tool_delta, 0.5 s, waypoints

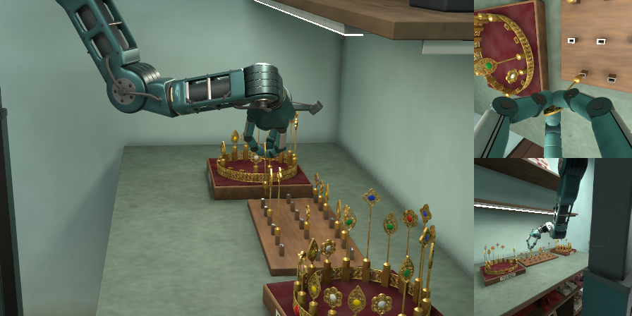R 70 385 1383, -4 87 48, -44 42 -79, 0, tips 0 -7 152, 6 3 151, -10 6 152. Base. Camera 534, 0 28 96, 100 -1 0

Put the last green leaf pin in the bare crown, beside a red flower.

R496415500506514532500t500512494i486492490m518490489 B500500500
